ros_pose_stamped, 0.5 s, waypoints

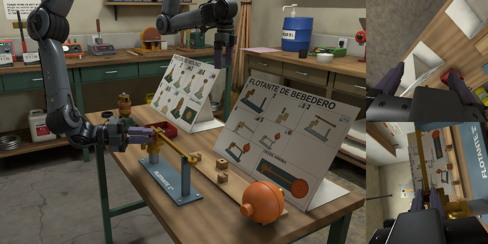R 230 -289 129, 87 49 0, 0 0 -100, 16. L 272 170 283, 0 0 -100, 0 -100 0, 94. Base. Camera 762 -988 510, -47 80 -36, 86 51 0
right_pose: {position: {x: 0.2298, y: -0.2892, z: 0.1293}, orientation: {x: -0.611, y: 0.354, z: -0.359, w: 0.610}}
right_gripper: {position: 0.0162}
left_pose: {position: {x: 0.2715, y: 0.1698, z: 0.2828}, orientation: {x: 1.000, y: 0.000, z: 0.000, w: 0.000}}
left_gripper: {position: 0.0940}
base: {forward: 0.0000, left: 0.0000, turn_left: 0.000}

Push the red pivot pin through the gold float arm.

right_pose: {position: {x: 0.2310, y: -0.2874, z: 0.1293}, orientation: {x: -0.609, y: 0.357, z: -0.361, w: 0.610}}
right_gripper: {position: 0.0302}
left_pose: {position: {x: 0.2718, y: 0.1703, z: 0.2827}, orientation: {x: 1.000, y: 0.000, z: 0.000, w: 0.000}}
base: {forward: -0.0001, left: 0.0002, turn_left: 0.001}
